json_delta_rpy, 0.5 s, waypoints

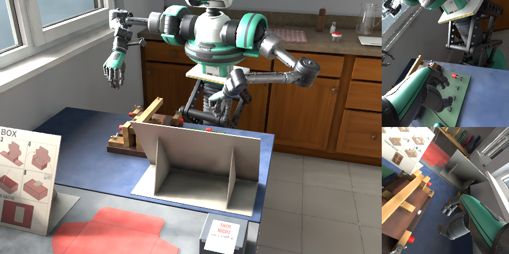R 484 -230 973, 1 0 -100, 98 21 1, 30, tips 15 24 125, 24 70 126, 6 69 125, -10 40 66, -21 39 60. L 369 218 882, 1 0 -100, 42 91 0, 27, tips 15 -26 124, 24 -67 125, 6 -68 125, -10 -40 66, -21 -39 60. Base. Camera 1609 800 1542, -76 -45 -46, -51 86 0

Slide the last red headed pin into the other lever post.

{"right": {"position": {"x": -24.8, "y": -17.0, "z": -6.0}, "rotation": {"roll": -0.1, "pitch": 0.7, "yaw": -0.5}, "thumb": {"thumb_x": 0.2, "thumb_y": 0.0, "thumb_z": 0.0}, "index": {"index_x": 0.1, "index_y": 0.4, "index_z": 0.1}, "middle": {"middle_x": 0.0, "middle_y": -0.8, "middle_z": -0.1}, "ring": {"ring_x": -0.1, "ring_y": 0.2, "ring_z": -0.8}, "little": {"little_x": 0.3, "little_y": -0.1, "little_z": 0.0}}, "left": {"position": {"x": -39.9, "y": -70.1, "z": -40.0}, "rotation": {"roll": 0.3, "pitch": 0.5, "yaw": -42.8}, "grip": 0.27, "thumb": {"thumb_x": 0.1, "thumb_y": -0.2, "thumb_z": -0.3}, "index": {"index_x": -0.2, "index_y": -0.4, "index_z": 0.0}, "middle": {"middle_x": 0.0, "middle_y": 0.4, "middle_z": -0.2}, "ring": {"ring_x": -0.1, "ring_y": 0.3, "ring_z": -0.8}, "little": {"little_x": -0.1, "little_y": 0.4, "little_z": -0.4}}, "base": {"forward": 0.0, "left": -0.1, "turn_left": 0.0}}
